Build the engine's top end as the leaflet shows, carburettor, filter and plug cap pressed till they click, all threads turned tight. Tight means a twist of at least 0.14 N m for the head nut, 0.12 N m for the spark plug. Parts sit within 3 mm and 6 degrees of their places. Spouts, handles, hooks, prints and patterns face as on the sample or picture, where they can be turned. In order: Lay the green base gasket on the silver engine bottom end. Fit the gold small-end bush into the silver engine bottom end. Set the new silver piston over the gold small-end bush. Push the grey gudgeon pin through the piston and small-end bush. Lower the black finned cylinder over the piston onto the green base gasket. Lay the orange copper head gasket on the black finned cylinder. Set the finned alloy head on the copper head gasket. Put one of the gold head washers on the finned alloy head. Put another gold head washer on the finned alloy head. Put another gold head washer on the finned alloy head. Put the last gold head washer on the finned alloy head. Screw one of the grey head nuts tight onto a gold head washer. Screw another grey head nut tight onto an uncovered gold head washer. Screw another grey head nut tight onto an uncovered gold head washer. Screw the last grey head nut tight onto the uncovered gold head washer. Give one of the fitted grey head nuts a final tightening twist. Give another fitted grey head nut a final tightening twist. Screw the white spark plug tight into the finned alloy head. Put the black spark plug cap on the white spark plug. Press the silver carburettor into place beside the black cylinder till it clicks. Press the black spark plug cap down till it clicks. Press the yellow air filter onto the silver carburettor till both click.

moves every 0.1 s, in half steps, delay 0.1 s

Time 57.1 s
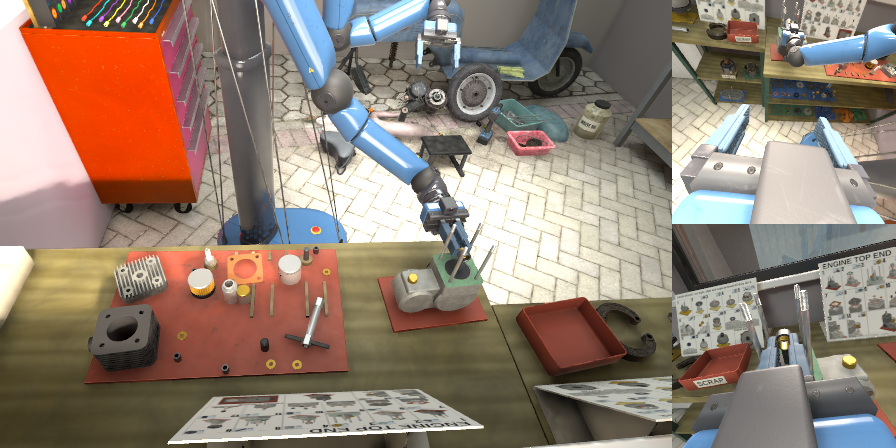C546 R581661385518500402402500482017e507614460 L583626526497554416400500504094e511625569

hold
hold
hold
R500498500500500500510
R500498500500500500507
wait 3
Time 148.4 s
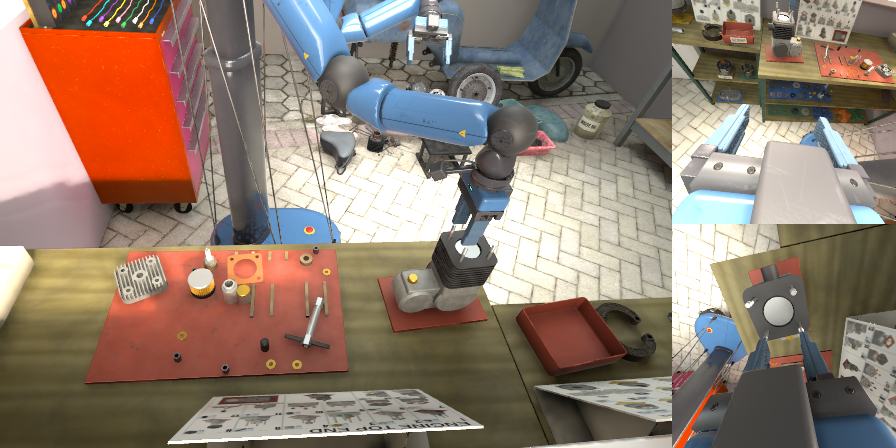C546 R571641380500600501508501400045e511593429 L576624525497554416400500504094e504623569

R396526481502530500540
R395534485504532503531
R398536491504532503500
R400536496502530502500
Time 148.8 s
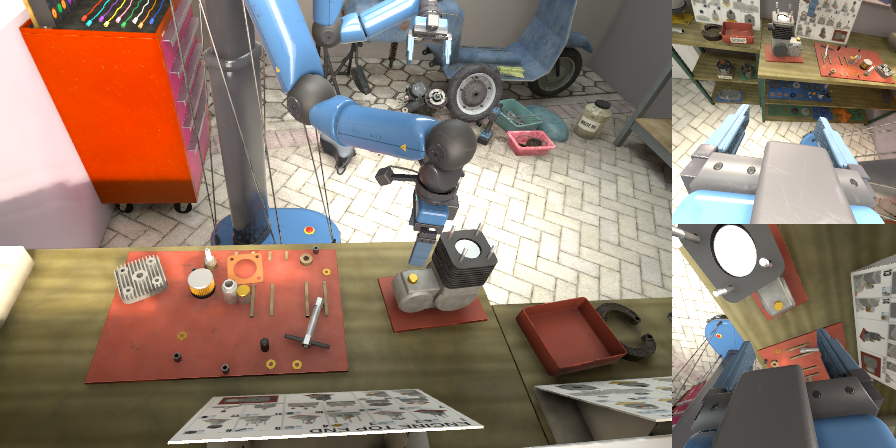C546 R548646376500600503484503401092e497604431 L575624525497554416400500504094e504623569

R399536497502532502500
R399536501502532502500
R398538505502532502500
R400540510502534502500
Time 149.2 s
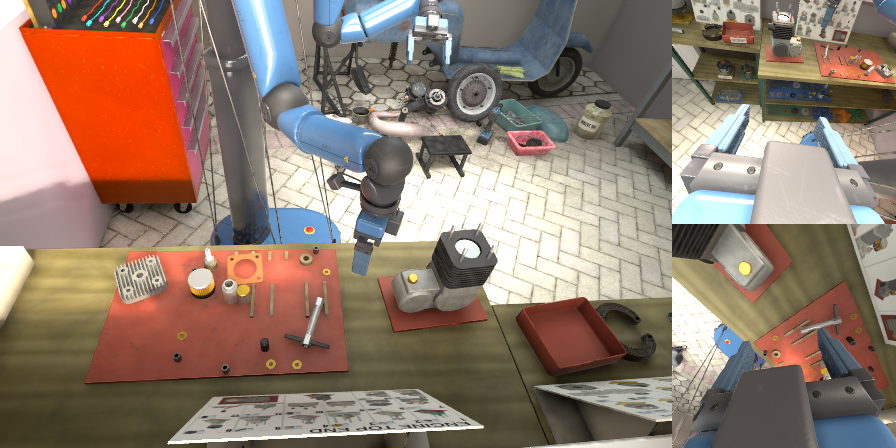C546 R526654376500600504461503408092e483613437 L575624525497554416400500504094e504623569

R401540512504536503500
R403540516504536503500
R406540521501536504500
R410542523501536504500
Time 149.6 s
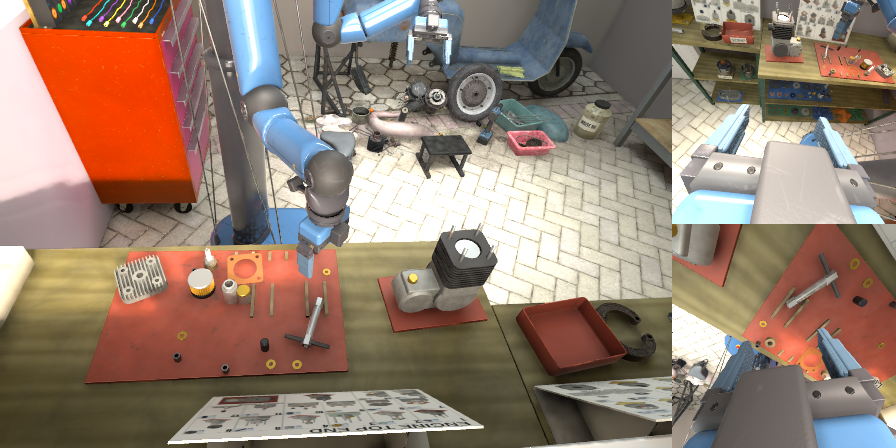C546 R503664379500600506437505423092e471618445 L575624525497554416400500504094e504623569

R411542526501536504500
R415542528501538504500
R421540529501538504500
R425540530503536505500
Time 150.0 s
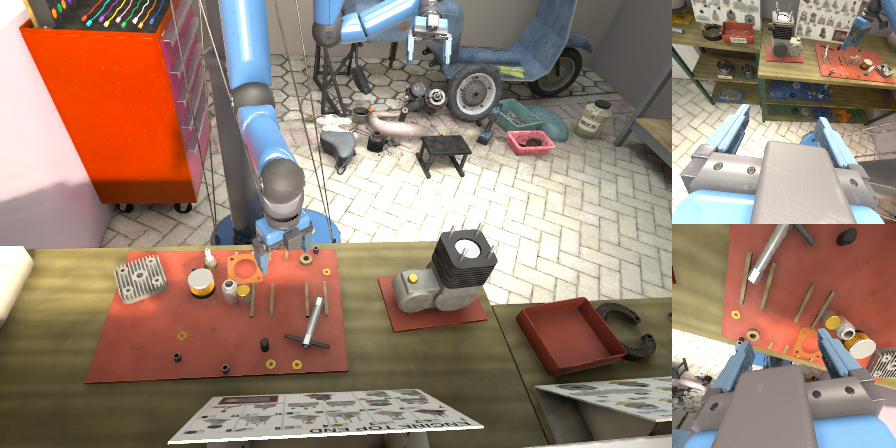C546 R484673385499600507417504444092e463621456 L575624525497554416400500504094e504623569

R429540532503536505500
R435540533501534504500
R441536530501532504500
R452532525501528504500
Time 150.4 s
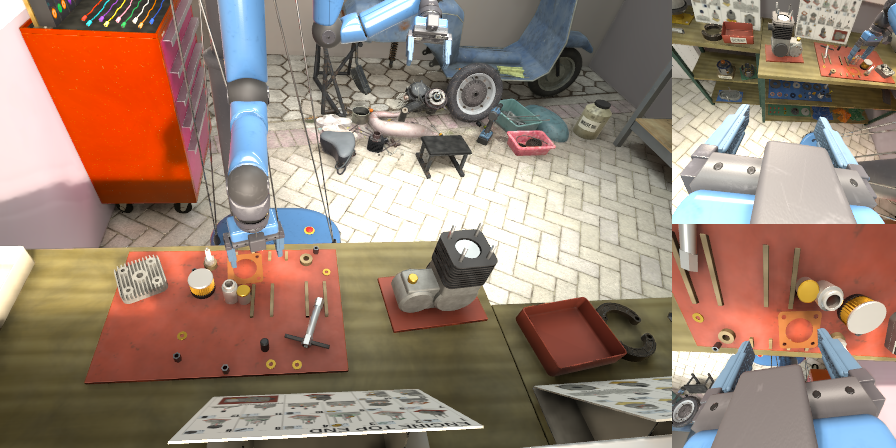C546 R469682392499600510405502469092e459623464 L575624525497554416400500504094e504623569

R465528521501522504500
R480522513500512502500
R493518505
R500510500
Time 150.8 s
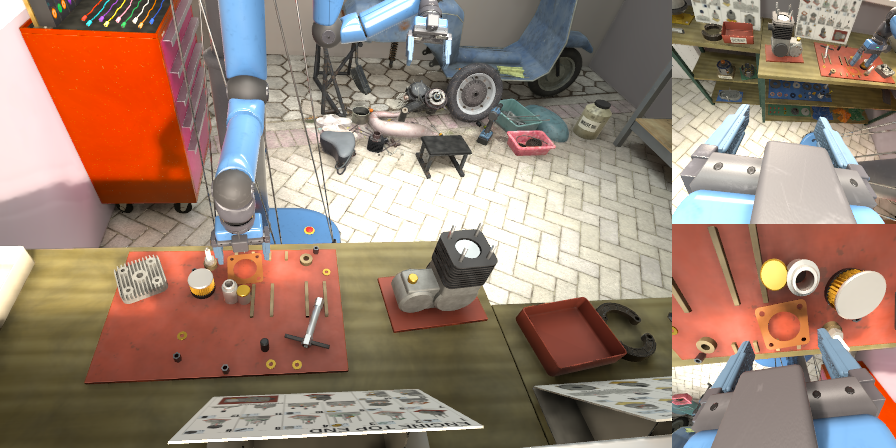C546 R462688396499599510402500482092e458623469 L575624525497554416400500504094e504623569

hold
hold
R500500500
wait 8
R498516500502500500500
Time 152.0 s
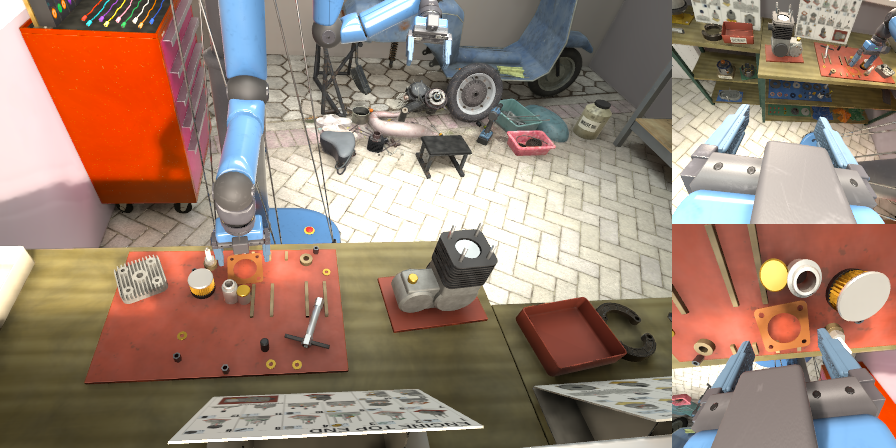C546 R462689395498599510402500482092e458623469 L575624525497554416400500504094e504623569

R498532498
R498534498
R500530500500500498500
R500524502
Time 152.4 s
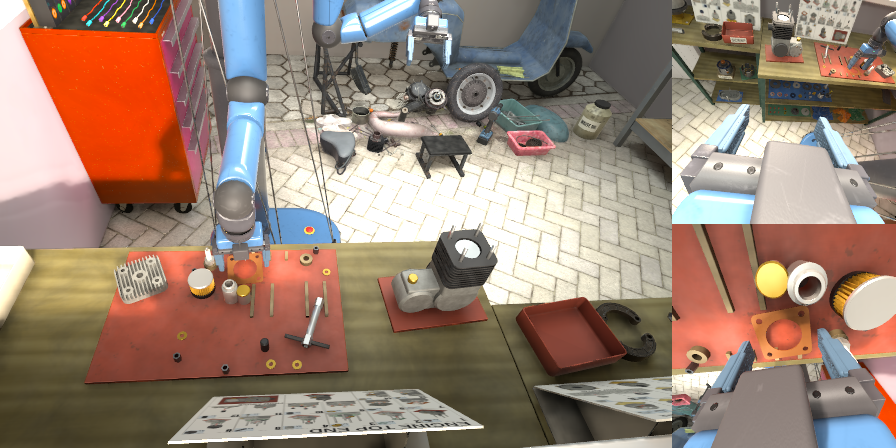C546 R462694395498599511402500482092e458623467 L575624525497554416400500504094e504623569

R500516502
R500508500
hold
hold
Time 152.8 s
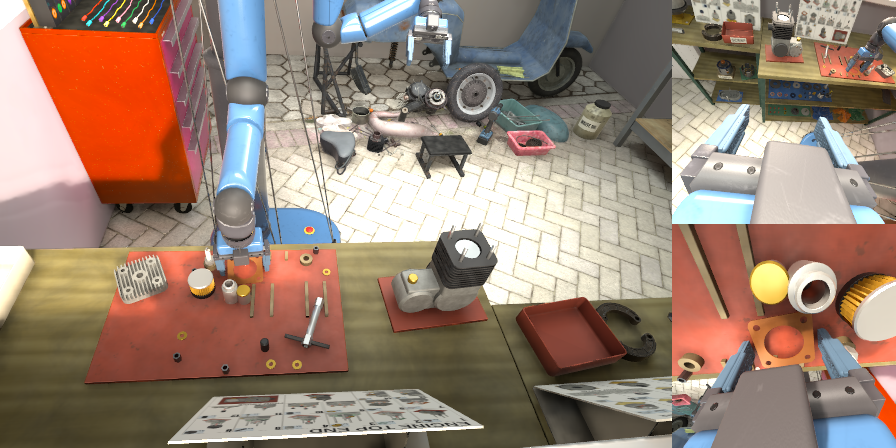C546 R462698395499599511402501482092e458623467 L575624525497554416400500504094e504623569

R500500500500500500487
hold
hold
hold
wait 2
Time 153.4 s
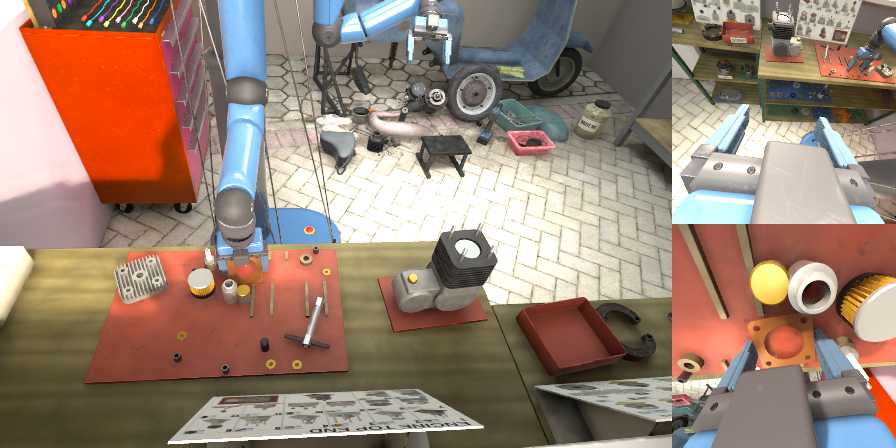C546 R462698395499599511402501482081e458623467 L575624525497554416400500504094e504623569

hold
R500498500500500500497
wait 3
R500490500
R500480500
R504472501
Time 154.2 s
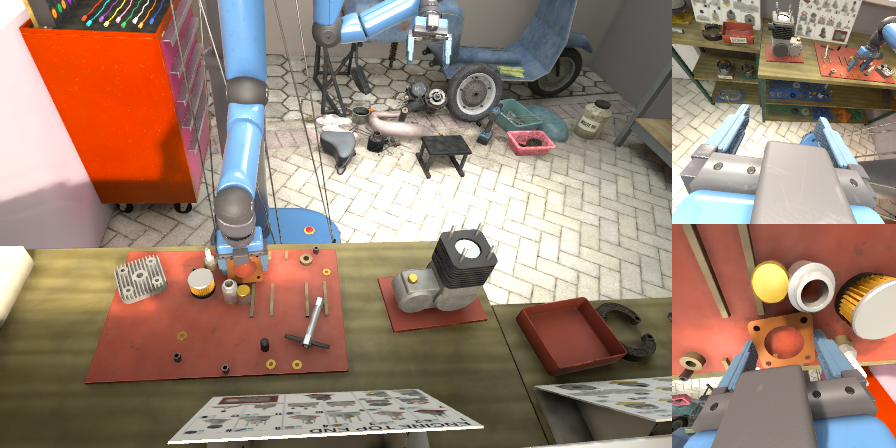C546 R462697395499599511402501482081e458623467 L575624525497554416400500504094e504623569

R510466501
R523462505
R537460509498500500500
R548456507
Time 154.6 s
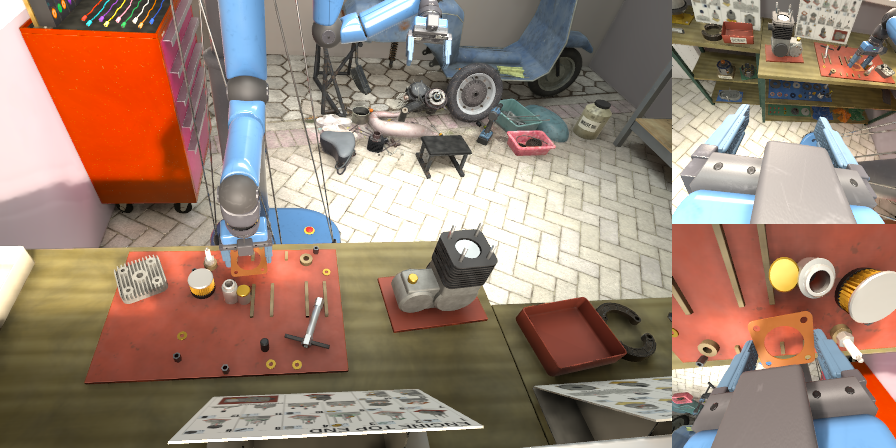C546 R466689396499599511402501482081e458623468 L575624525497554416400500504094e504623569

R556452504498500500500
R565448497498500500500
R572446492498500500500
R577444485496500497500
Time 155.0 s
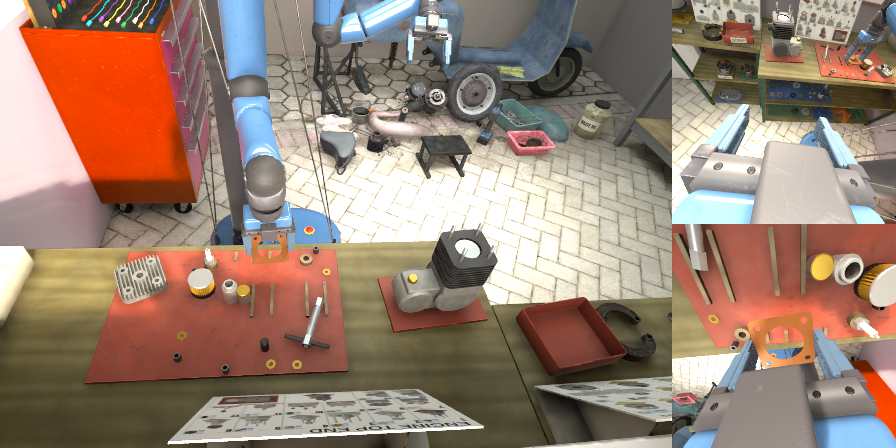C546 R479678396499600509402500482081e459623469 L575624525497554416400500504094e504623569

R582446482496500497500
R586446478
R588448476498500500500
R589454474
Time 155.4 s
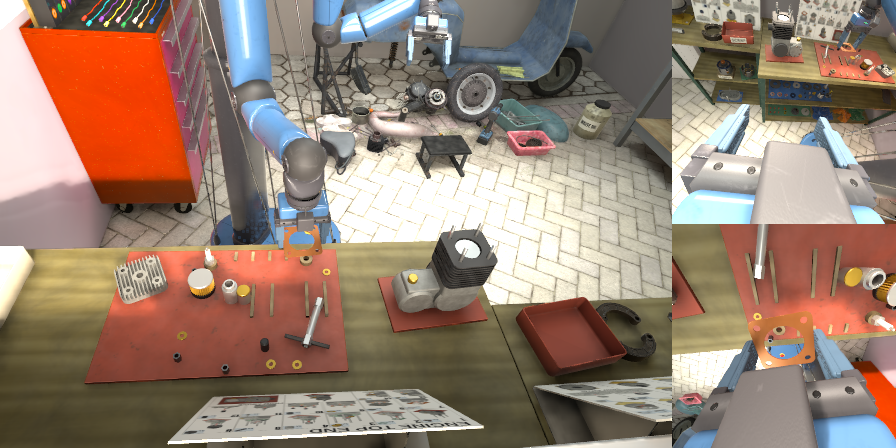C546 R498666392499600506402500482081e463622461 L575624525497554416400500504094e504623569

R591456475498500498500
R592458477498500498500
R592458479498500500500
R594460479498500500500
